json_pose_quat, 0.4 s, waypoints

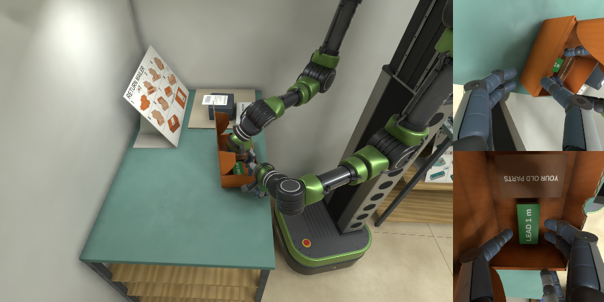R 529 40 912, 0 0 -100, -100 -4 0, 51, tips 0 -35 145, 12 34 147, -12 34 147. L 494 138 924, 12 -52 -84, 24 -81 54, 39, tips 0 29 145, 12 -28 147, -12 -28 147. Base. Camera 673 651 1646, -11 -68 -73, -98 18 -2
{"right": {"position": [0.529, 0.040, 0.912], "rotation": [0.001, -0.721, 0.693, -0.001], "gripper": 0.051, "thumb": [0.000, -0.035, 0.145], "index": [0.012, 0.034, 0.147], "middle": [-0.012, 0.034, 0.147]}, "left": {"position": [0.494, 0.138, 0.924], "rotation": [0.278, 0.951, 0.132, 0.025], "gripper": 0.039, "thumb": [0.000, 0.029, 0.145], "index": [0.012, -0.028, 0.147], "middle": [-0.012, -0.028, 0.147]}, "base": [0.000, 0.000, 0.000]}

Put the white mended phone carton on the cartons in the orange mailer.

{"right": {"position": [0.490, -0.014, 0.963], "rotation": [0.012, -0.722, 0.692, -0.004], "gripper": 0.108, "thumb": [0.000, -0.063, 0.145], "index": [0.012, 0.062, 0.147], "middle": [-0.012, 0.062, 0.147]}, "left": {"position": [0.492, 0.138, 0.917], "rotation": [0.269, 0.954, 0.134, 0.020], "gripper": 0.024, "thumb": [0.000, 0.018, 0.144], "index": [0.012, -0.027, 0.146]}}
